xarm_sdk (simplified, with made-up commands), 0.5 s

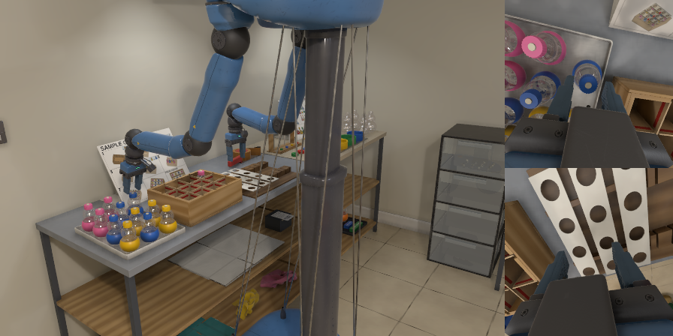R 505 -292 151, 0 0 -100, -17 -98 0, 68. L 615 237 136, 26 0 -96, -1 -100 0, 44. Base. Camera -754 1197 740, 58 -75 -32, -79 -61 -3
right.set_servo_cartesian([504.9, -292.0, 150.9, 179.9, -0.1, -10.0])
right.set_gripper_position(611)
left.set_servo_cartesian([614.8, 236.7, 136.1, 179.9, -15.2, -0.4])
left.set_gripper_position(399)
base.move(0.0, 0.0, 0.0)

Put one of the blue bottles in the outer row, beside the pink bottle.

left.set_servo_cartesian([614.1, 235.6, 113.5, 180.4, -15.1, 0.0])
base.move(0.2, 0.0, 0.0)
